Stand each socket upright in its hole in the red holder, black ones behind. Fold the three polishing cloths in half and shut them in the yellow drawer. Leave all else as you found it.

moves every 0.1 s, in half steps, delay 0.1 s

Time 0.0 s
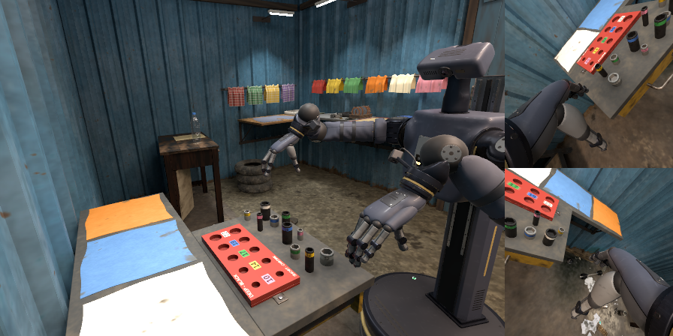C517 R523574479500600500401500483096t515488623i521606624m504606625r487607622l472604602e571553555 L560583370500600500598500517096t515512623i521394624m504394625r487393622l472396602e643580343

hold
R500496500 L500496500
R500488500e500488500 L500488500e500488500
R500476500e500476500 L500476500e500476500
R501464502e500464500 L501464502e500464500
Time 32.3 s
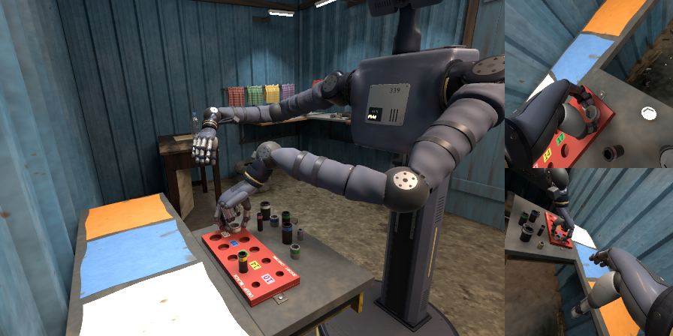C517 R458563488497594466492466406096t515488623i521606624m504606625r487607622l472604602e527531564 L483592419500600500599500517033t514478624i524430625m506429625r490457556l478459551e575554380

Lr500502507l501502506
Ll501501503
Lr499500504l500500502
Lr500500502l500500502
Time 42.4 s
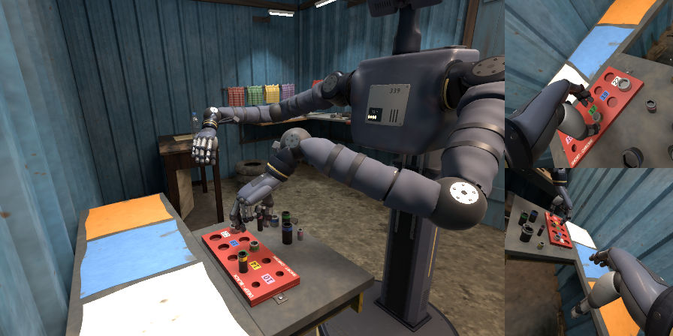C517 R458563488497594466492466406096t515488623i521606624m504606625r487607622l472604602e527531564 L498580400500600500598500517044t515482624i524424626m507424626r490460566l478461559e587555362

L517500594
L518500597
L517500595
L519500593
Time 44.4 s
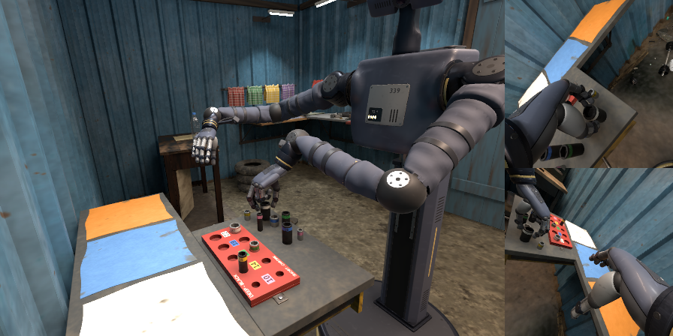C517 R458563488497594466492466406096t515488623i521606624m504606625r487607622l472604602e527531564 L506589443500600500599500517034t515477624i524429626m507428626r490460566l478461559e575556381

Lt500496500i500507500m500505500
Lt500496500i500507500m500506500
Lt500501500i500502500m500506500
Lt500496499i499504499m500502499
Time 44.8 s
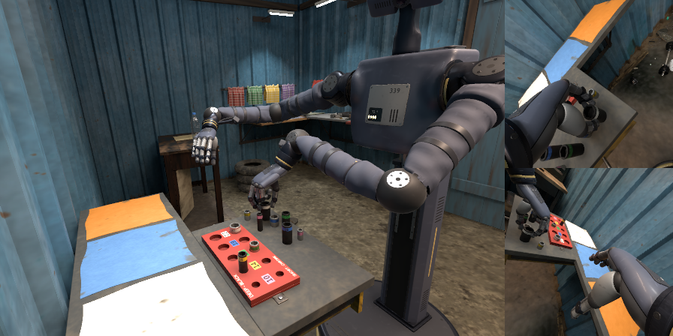C517 R458563488497594466492466406096t515488623i521606624m504606625r487607622l472604602e527531564 L506589443500600500599500517027t515475625i524434626m507433626r490460566l478461559e575556381

Lt501489497i499507498m500503498r500500499l501500499
Lt502482495i498509497m499505497r500500497l501500497
Lt501486497i499508498m499505498
Lr500500497
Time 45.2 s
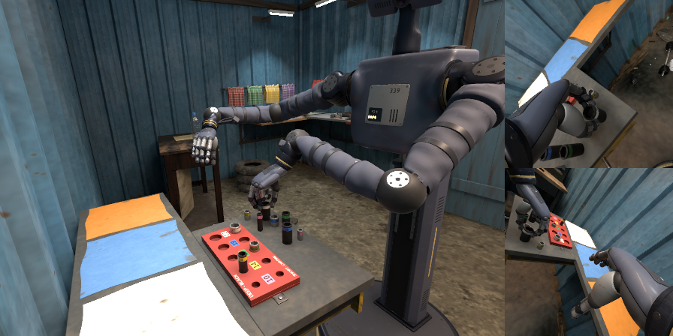C517 R458563488497594466492466406096t515488623i521606624m504606625r487607622l472604602e527531564 L506589443500600500599500517025t515474624i524435626m506434625r490460564l479461557e575556381

Lr500500497l501499498
Ll501499498
Lr500500497l500499498
L500494500
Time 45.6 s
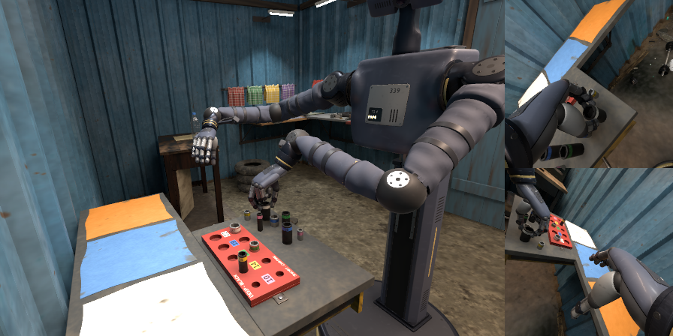C517 R458563488497594466492466406096t515488623i521606624m504606625r487607622l472604602e527531564 L506589444500600500599500517025t515474624i524435626m506434625r490460561l479460555e575556381

L500486500r500499497l500500498
L500474500e488482496
L500460500r500499498l500499498e479464488
L497448499t501486496i498509497e477458487
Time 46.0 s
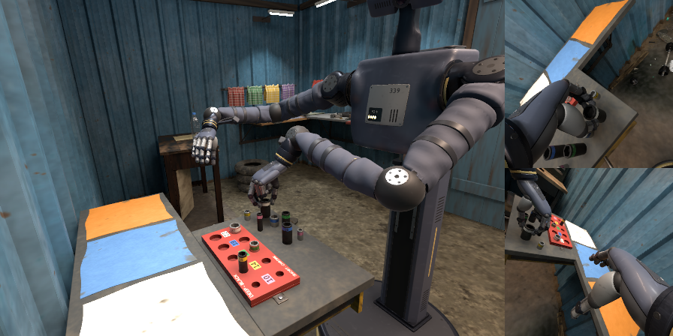C517 R458563488497594466492466406096t515488623i521606624m504606625r487607622l472604602e527531564 L506585444500600500598500517025t515474624i524435626m506434625r490459558l479460553e574554381

L494446496t502485496m500506498r499499499l500499499e477458487
L484456484t502483496i498510497m500507498l500499499e478452480
L463474466t502482495r500499499e487458475
L448488452i498511497r500499499e495472479
